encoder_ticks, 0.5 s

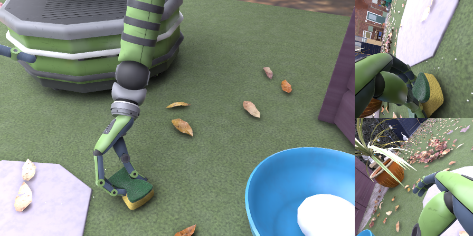R joints 17 73 -2 110 -23 -69 58, 656 -154 306, 53 74 -41, 79 -61 -8, 118, tips 15 -28 141, 23 110 144, 6 110 144. L joints 2 111 -1 56 -15 -33 -69, 706 29 31, 55 24 -80, -45 89 -4, 42, tips 15 -7 146, 24 -65 145, 6 -63 145. Torso joints 89. Camera 1163 49 559, -77 16 -61, 22 97 -3
2238,2884,2020,3301,1788,1267,2704,118,15,-28,141,23,110,144,6,110,144,2073,3307,2039,2683,1873,1668,1263,42,15,-7,146,24,-65,145,6,-63,145,89

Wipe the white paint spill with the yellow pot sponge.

2238,2884,2020,3301,1788,1267,2704,118,15,-28,141,23,110,144,6,110,144,2076,3281,2014,2726,1893,1665,1247,27,15,-11,146,23,-60,144,6,-60,144,89
